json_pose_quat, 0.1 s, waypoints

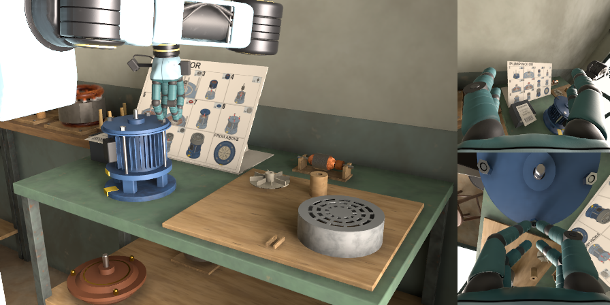R 426 -68 193, 0 0 -100, 92 39 0, 6, tips 19 -11 131, 19 11 131, -19 11 131, -19 -11 131. L 412 367 404, 80 -60 -7, -55 -77 31, 112, tips 19 66 131, 19 -66 131, -19 -66 131, -19 66 131. Base. Camera -441 -784 472, 80 51 -32, 54 -84 -1
{"right": {"position": [0.426, -0.068, 0.193], "rotation": [0.000, 0.553, 0.834, 0.002], "gripper": 0.006, "thumb": [0.019, -0.011, 0.131], "index": [0.019, 0.011, 0.131], "middle": [-0.019, 0.011, 0.131], "ring": [-0.019, -0.011, 0.131]}, "left": {"position": [0.412, 0.367, 0.404], "rotation": [0.317, 0.722, -0.118, 0.603], "gripper": 0.112, "thumb": [0.019, 0.066, 0.131], "index": [0.019, -0.066, 0.131], "middle": [-0.019, -0.066, 0.131], "ring": [-0.019, 0.066, 0.131]}, "base": [0.000, 0.000, 0.000]}

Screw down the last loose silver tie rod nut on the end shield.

{"right": {"position": [0.425, -0.069, 0.191], "rotation": [0.000, 0.613, 0.790, 0.001], "gripper": 0.000, "thumb": [0.019, -0.006, 0.131], "index": [0.019, 0.007, 0.131], "middle": [-0.019, 0.007, 0.131], "ring": [-0.019, -0.008, 0.131]}, "left": {"position": [0.412, 0.366, 0.404], "rotation": [0.317, 0.722, -0.119, 0.604]}}
